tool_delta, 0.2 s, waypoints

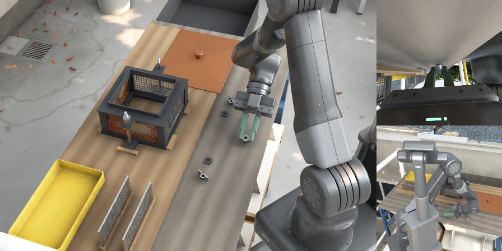R 156 1018 906, -27 53 -81, 95 0 -32, 18. Camera 1894, -1 73 68, 100 1 0

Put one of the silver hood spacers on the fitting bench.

R503500502500501500516
